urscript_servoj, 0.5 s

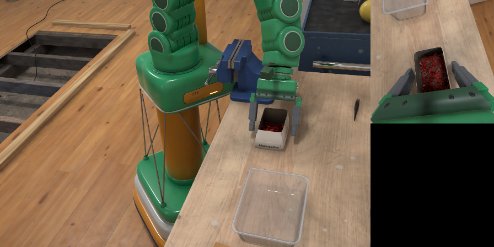R joints -20 7 8 32 96 -14 129, 599 20 29, 39 -38 -84, -71 -70 -1, 94. Camera 1272 -481 656, -76 30 -58, 43 90 -10
servoj([-0.3465, 0.1201, 0.1483, 0.5662, 1.6783, -0.2498, 2.2529])
rq_move(0)

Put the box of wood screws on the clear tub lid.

rq_move(71)
